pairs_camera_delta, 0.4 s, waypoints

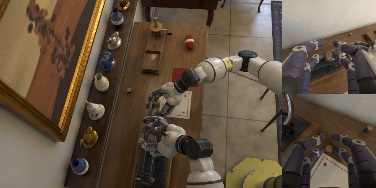R 79 101 1702, -61 58 55, -38 -82 44, 25, tips 29 -25 234, 29 25 234, -29 26 235, -29 -26 235. L 40 211 1351, -59 -4 81, 50 -81 32, 25, tips 29 25 234, 29 -25 234, -29 -26 235, -29 27 234. Camera 1634, -11 -43 -90

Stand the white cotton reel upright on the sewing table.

R: position x=+1 y=-6 z=-10 grip=-16 thumb thumb_x=+0 thumb_y=+7 thumb_z=-3 index index_x=+0 index_y=-10 index_z=-4 middle middle_x=+0 middle_y=-12 middle_z=-4 ring ring_x=+0 ring_y=+12 ring_z=-4 | L: position x=+2 y=-3 z=-11 grip=-16 thumb thumb_x=+0 thumb_y=-6 thumb_z=-3 index index_x=+0 index_y=+10 index_z=-4 middle middle_x=+0 middle_y=+11 middle_z=-4 ring ring_x=+0 ring_y=-10 ring_z=-4
